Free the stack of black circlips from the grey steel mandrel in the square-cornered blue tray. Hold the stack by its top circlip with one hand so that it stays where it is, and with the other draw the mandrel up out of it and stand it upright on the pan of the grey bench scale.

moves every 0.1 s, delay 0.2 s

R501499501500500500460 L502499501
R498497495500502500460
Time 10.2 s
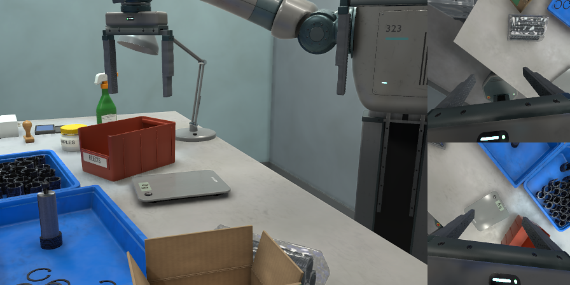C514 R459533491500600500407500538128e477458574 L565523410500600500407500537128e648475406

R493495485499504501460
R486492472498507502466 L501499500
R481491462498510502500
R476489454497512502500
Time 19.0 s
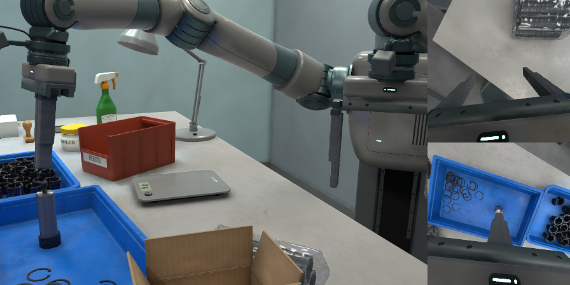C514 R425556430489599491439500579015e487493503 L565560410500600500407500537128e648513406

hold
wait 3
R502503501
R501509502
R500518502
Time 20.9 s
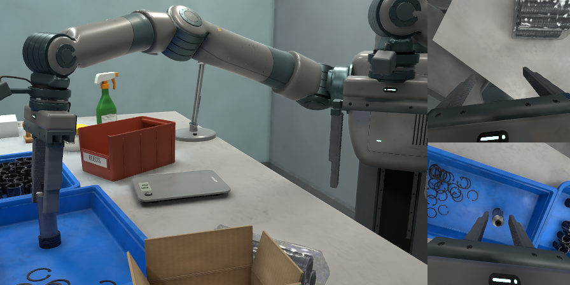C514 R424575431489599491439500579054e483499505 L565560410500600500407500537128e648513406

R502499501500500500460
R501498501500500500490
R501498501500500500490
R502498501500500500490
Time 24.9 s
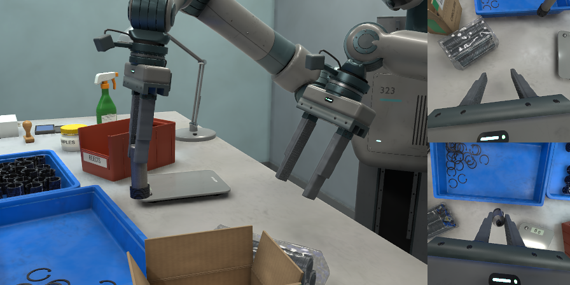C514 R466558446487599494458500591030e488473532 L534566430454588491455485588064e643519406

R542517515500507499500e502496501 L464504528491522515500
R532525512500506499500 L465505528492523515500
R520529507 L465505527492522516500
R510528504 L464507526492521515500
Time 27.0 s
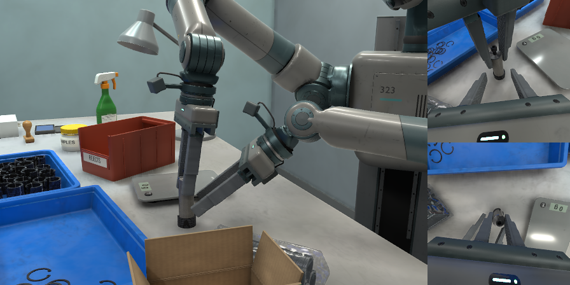C514 R486576452487599496469500595030e487474533 L490585452424565510513500599064e620546419

L491507502
hold
hold
hold
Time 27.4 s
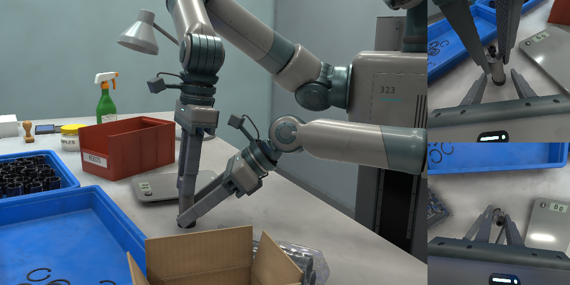C514 R486576452487599496469500595030e487474533 L484590453424565510512500599064e617548422

hold
hold
L502498501
L503497501
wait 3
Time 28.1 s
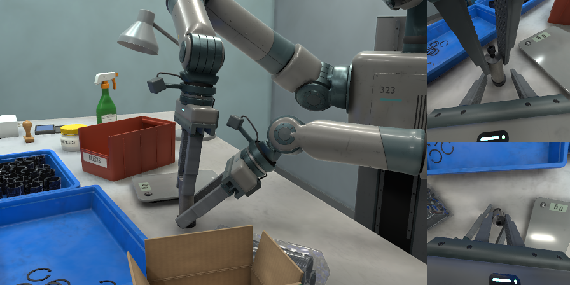C514 R486576452487599496469500595030e487474533 L485590453424564509512500599064e617548421

L501499501500500500466
hold
hold
hold
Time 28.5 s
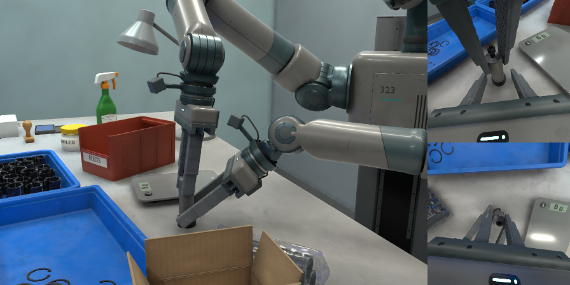C514 R486576452487599496469500595030e487474533 L485590453424565509512500599050e617548421

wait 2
R501493500
R501487500
R501481500
R502476500
R502473500
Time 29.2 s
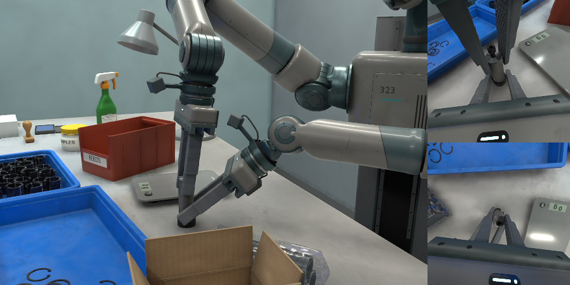C514 R486575453487599496469499595030e488473533 L485590453424564509512500599038e617548421

R502469500
R502464500
R502462501
R501472501
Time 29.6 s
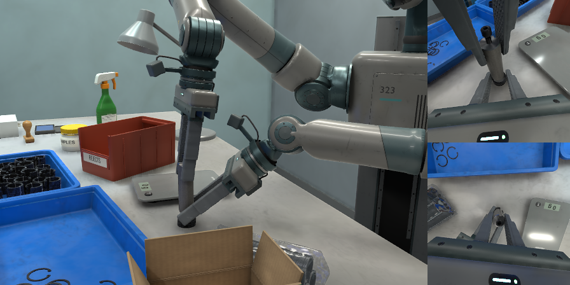C514 R486566452487599496469500595030e490470536 L485590453424565509512500599038e617548421

R501484500
hold
hold
hold
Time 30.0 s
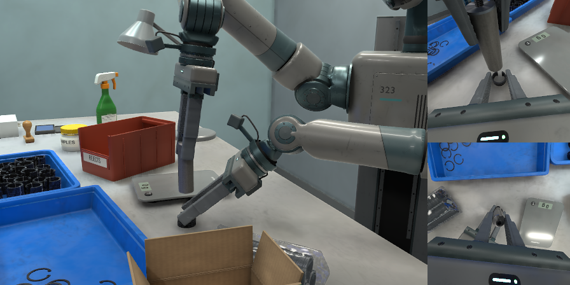C514 R486558452487599496469500595030e491468538 L485590453424565509512500599038e617548421

hold
hold
hold
R501497500
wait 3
R501492512 L501498500500500500540
R500488525500502500500 L501498500500500500540
R500487541500507500500 L501498501500500501528
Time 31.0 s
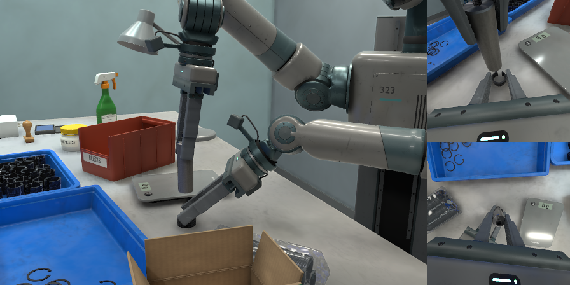C514 R486558452487599496469500595030e491468538 L485590453424565509512500599039e617548421

R500491551500512500500
R500495557500516500500
R500499559500519500500 L503498500
R500501560501521500500 L508494500
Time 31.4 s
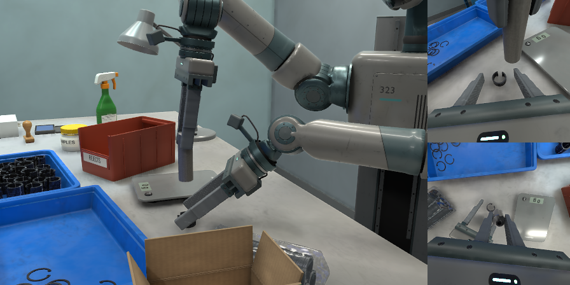C514 R485555464487599496476500597030e490468549 L485590453424564510512500599080e617548421

R500503560501522500500 L514488499
R500507558501522500500 L523481498
R500513554500520500500 L531476496
R501522541501515500500 L539473496
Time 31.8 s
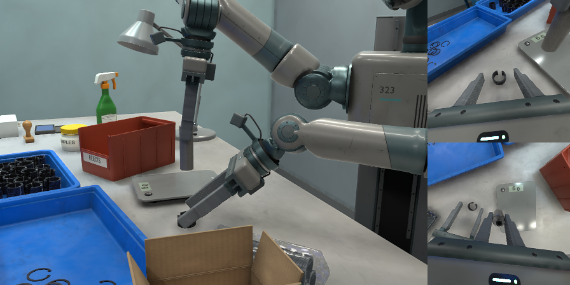C514 R485557487486599500503501600030e490472573 L487587453424564509512500599080e620546419

R501529526501510501500 L545472495e533488478
R501529513e491516502 L549473495
R501524505e491514498 L551474494
R502516502e492512497 L549476495
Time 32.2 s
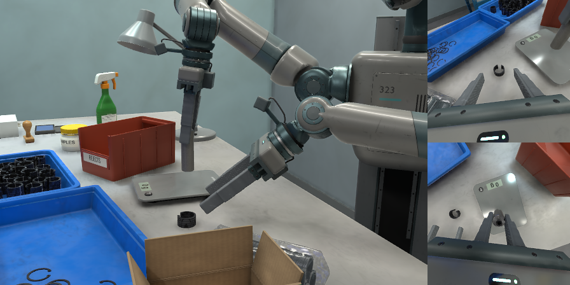C514 R484564499486599502519501598030e490477580 L499580451424564509512500599080e629543413

R501510501e495506497 L545477497500501499500
Re497503497 L537481497
R501500501 L529485498
R501500501 L518491499
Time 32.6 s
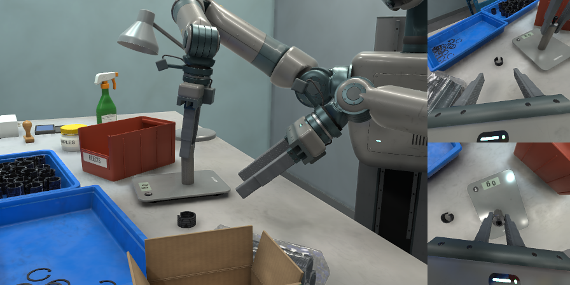C514 R484572501486599503521500598030e487481580 L517570449424564509512500599080e645537404

hold
hold
hold
R501501501500500500530
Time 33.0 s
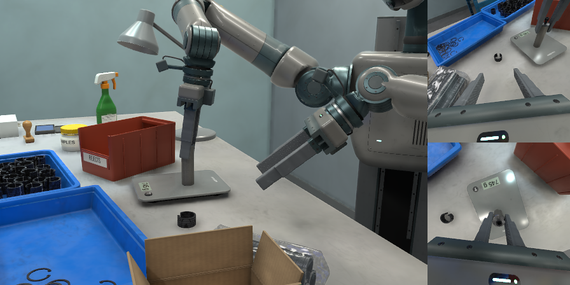C514 R484572501486599503521500598030e487481580 L523567448424564510512500599080e648536403

hold
R501501501
hold
hold
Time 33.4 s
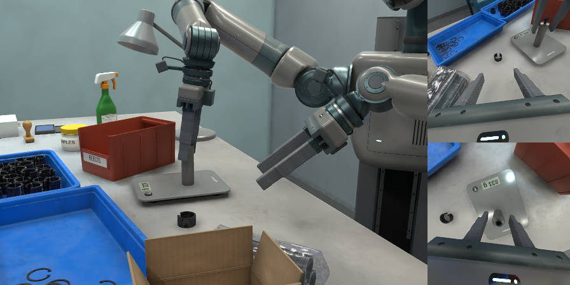C514 R484572501486599503521500598060e487481580 L523568448424564510513500599080e648536403

hold
R502497500
R503489500
R504479500
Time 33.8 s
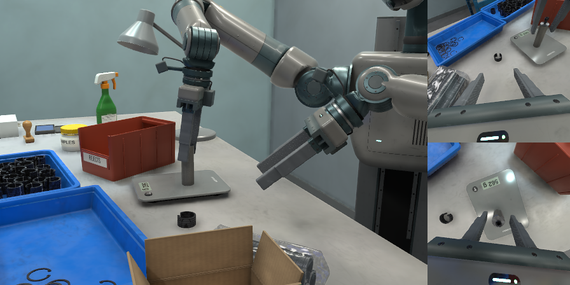C514 R484572501486599503521500598060e487481580 L523568448424564510513500599080e648536403

R505466500
R507457498
R507453488500496500500
R507456476500492500500
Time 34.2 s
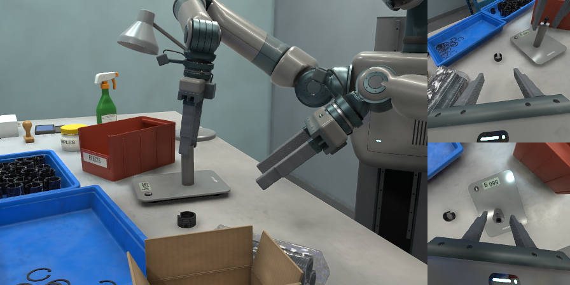C514 R485565500486599503521500598060e490477581 L523568448424565510513500599080e648536403

R504472460500486500500
R501489448500482500500
R499502441500479500500
R498506439500479500500
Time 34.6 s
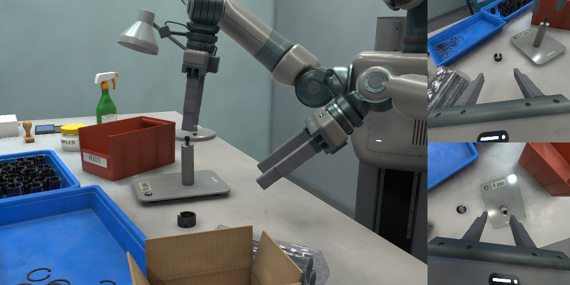C514 R487552493486599502513500599060e493471576 L523567448424564510513500599080e648536403

R499507438499478500500
R499510440499479500500
R500523448499482500500
R501538458499487500500
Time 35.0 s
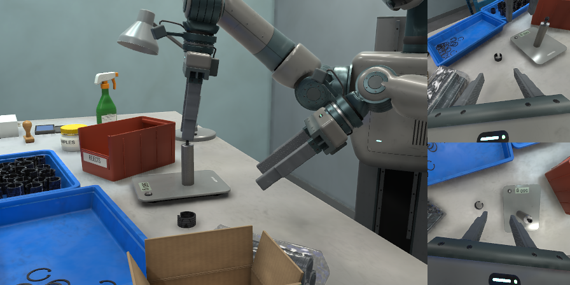C514 R486554469486599499484499599060e491468551 L523568448424565510513500599080e648536403

R502550472
R503555482
R503551490498499500500
R503542494
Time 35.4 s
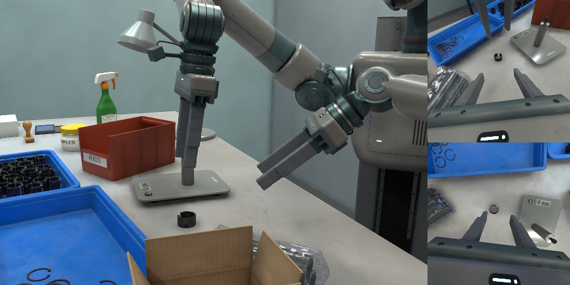C514 R486565456487599497470499596060e489471539 L523568448424565510512500599080e648536403

R503526497
hold
hold
hold
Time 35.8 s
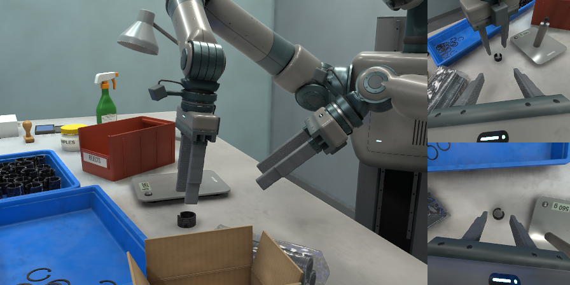C514 R487581453487599496469500595060e487476531 L523568448424565510513500599080e648536403

R499510500500500500490
R497520500
R496527500
R496525500
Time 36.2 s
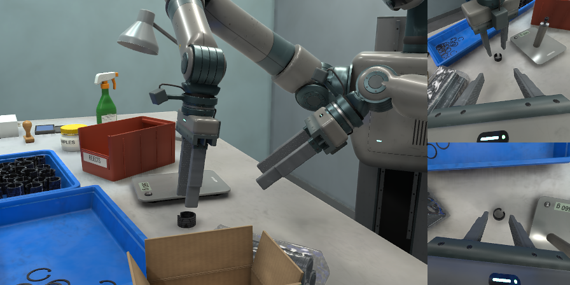C514 R487582453487599495469500595050e487476531 L523567448424564510513500599080e648536403

R498519500
R499513500
R500509500
R500507500500500501500
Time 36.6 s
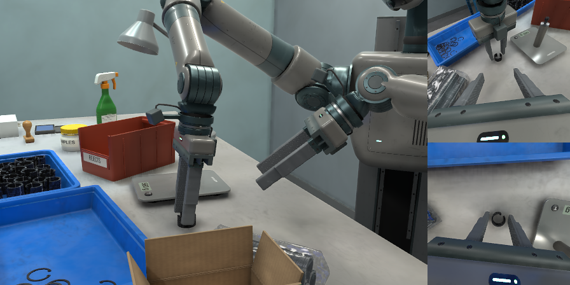C514 R485591452487599496470500595050e485480528 L523568448424565510513500599080e648536403

hold
hold
hold
R501501501500500500479
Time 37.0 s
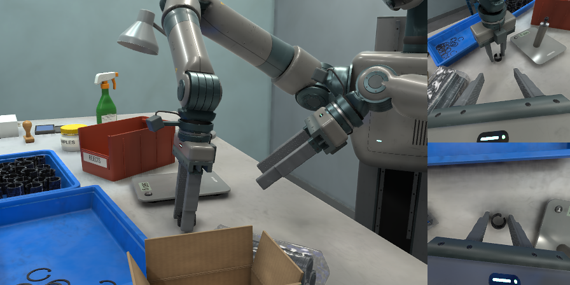C514 R484594452486599496470500595050e485481526 L523567448424564510513500599080e648536403

R501500501
hold
hold
hold
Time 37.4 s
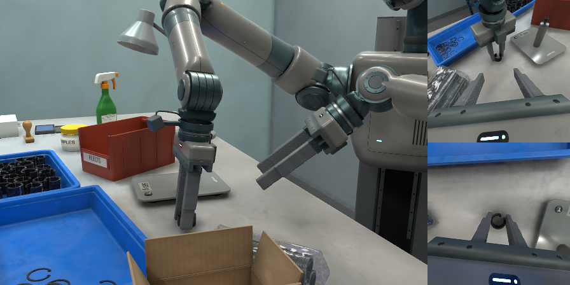C514 R484594452486599495469500595037e484481526 L523568448424564510513500599080e648536403

R501500501500500500492
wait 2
R501494501
R501487501
R501477501
R501469501
R501466500
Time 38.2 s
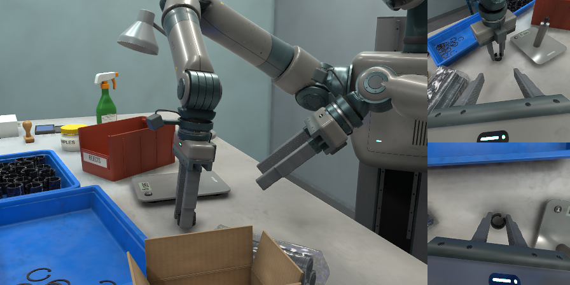C514 R484592452487599495469500595037e485480527 L523568448424565510513500599080e648536403

R501467500
R502477500
R502487501
hold
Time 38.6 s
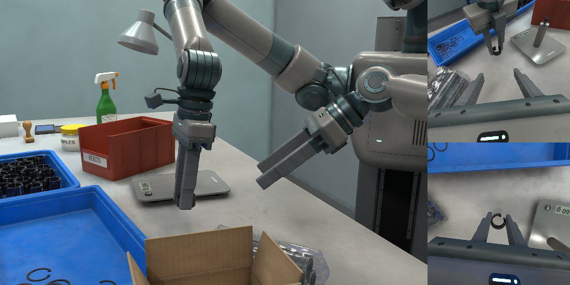C514 R484581452487599495470500595037e487476532 L523567448424564510513500599080e648536403

hold
hold
R492489497
R482480493500499500500
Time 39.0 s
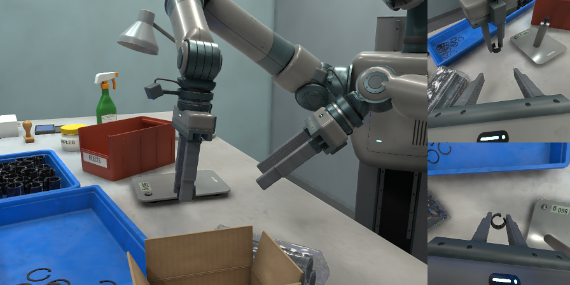C514 R484579452487599495469500595037e487475532 L523568448424565510513500599080e648536403

R467475487500497500500
R455479484500494500500
R445487480500491501500
R439495478500489501500
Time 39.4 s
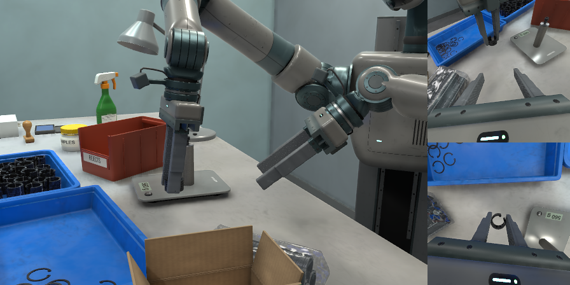C514 R474572448487599495466500594037e486477532 L523567448424564510513500599080e648536403

R437500477500488501500
R436502477500488501500
R436503476499487501500
R437504477499487502500
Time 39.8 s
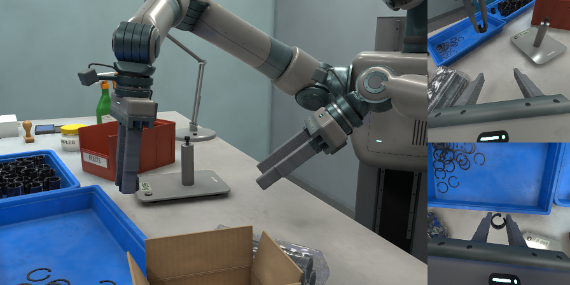C514 R455571442489599494455500589037e483483527 L523568448424565510513500599080e648536403

R440512478499488502500
R447522479499490502500
R461534484500493502500
R476540489
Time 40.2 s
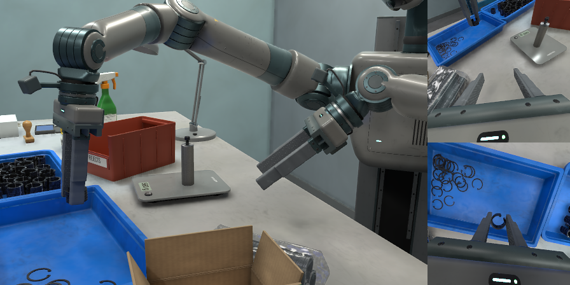C514 R431576433490599492441500581037e481497512 L523568448424565510512500599080e648536403

R489537494
R496530497
R499521499499500500500e501513490
R500514500e503507490
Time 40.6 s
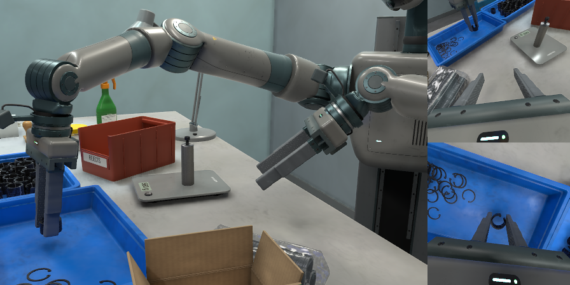C514 R424588430489599492439499579037e480506505 L523568448424565510513500599080e648536403

R501506500
hold
R502499501
hold
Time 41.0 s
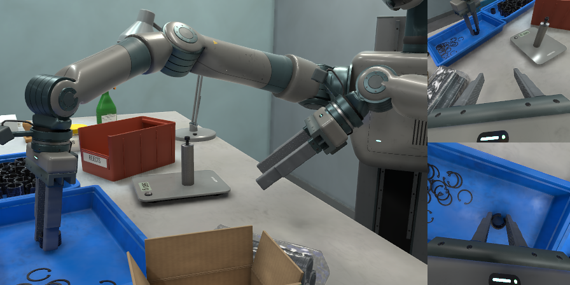C514 R424593429489599491439500579037e481508503 L523568448424564510513500599080e648536403

hold
R501498501500500500533
R502498501
hold
R502497501
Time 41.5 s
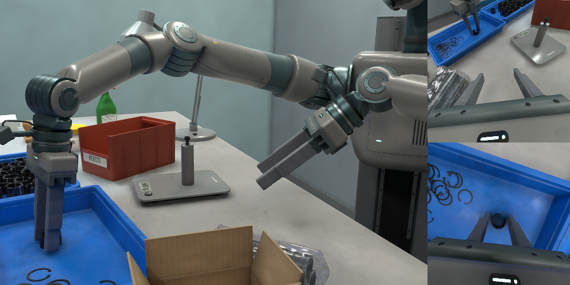C514 R424593429489599491439500579070e481508503 L523568448424565510513500599080e648536403

R502491502
R503483502
R504473503
R506466504
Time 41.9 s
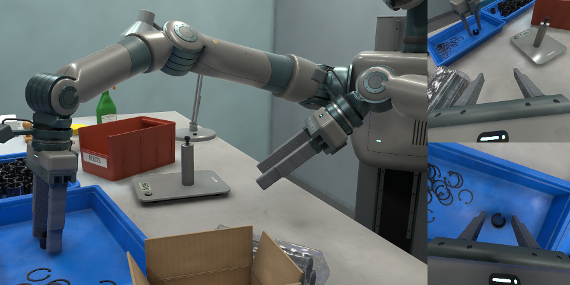C514 R424591429489599491439500579070e481507504 L523568448424565510513500599080e648536403

R507458505
R507453505
R507451505
R507453504
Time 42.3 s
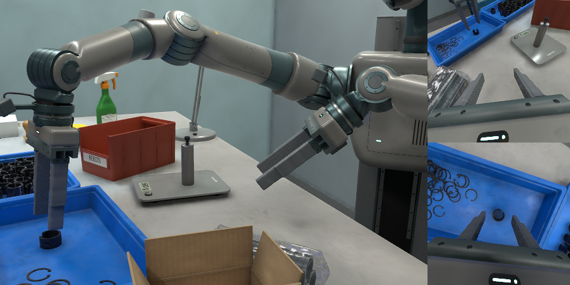C514 R426578431489599491439500579070e482500507 L523568448424564510513500599080e648536403

R506459504
R505467504
R504479503
hold
